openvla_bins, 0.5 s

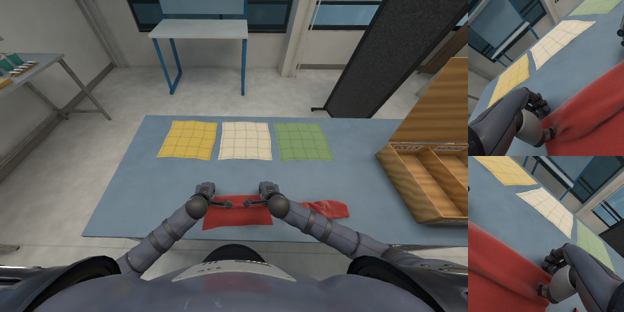R 132 188 726, 0 57 82, 1 -82 57, 32, tips 15 24 124, 21 70 125, 4 70 125, -12 71 122, -28 73 110. L -104 191 724, 0 57 82, -1 82 -57, 31, tips 15 -24 124, 21 -70 125, 4 -71 125, -13 -71 122, -28 -73 110. Base. Head 0 54. Camera 715, 0 -58 -81

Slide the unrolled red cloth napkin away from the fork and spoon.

128 130 127 129 127 128 66 129 133 128 128 125 128 128 127 128 128 122 128 128 122 127 128 130 126 128 128 128 64 128 122 127 128 130 128 128 131 128 128 133 128 128 133 128 128 128 128 128 128
